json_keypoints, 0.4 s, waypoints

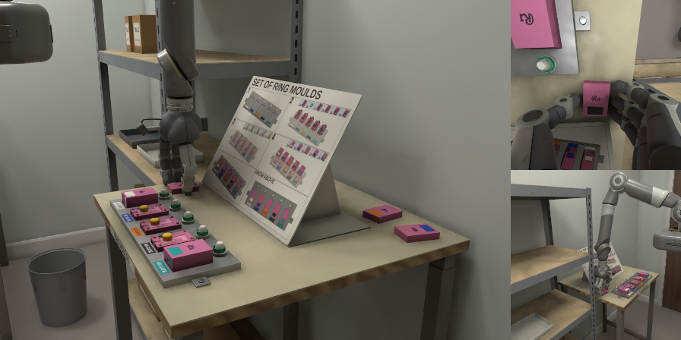R 447 225 24, 0 3 -100, 9 100 3, 56, tips 0 -41 176, 30 39 178, 0 39 178, -30 39 178. Base. Camera 95 -827 376, 45 85 -28, 89 -46 0
{"arm": {"points": [447.2, 221.6, 144.3, 443.9, 187.2, 23.2, 450.6, 263.1, 25.5], "thumb": [0.0, -40.6, 175.7], "index": [30.3, 38.8, 177.9], "middle": [0.0, 39.0, 178.4], "ring": [-30.3, 39.0, 177.9]}, "base": [0.0, 0.0, 0.000]}

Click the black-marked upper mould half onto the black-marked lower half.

{"arm": {"points": [447.3, 221.5, 144.2, 444.6, 194.2, 23.2, 450.1, 256.4, 25.2], "thumb": [0.0, -33.8, 175.8], "index": [30.3, 30.6, 177.9], "middle": [0.0, 30.9, 178.3], "ring": [-30.3, 30.8, 177.9]}, "base": [-0.2, 0.0, 0.000]}
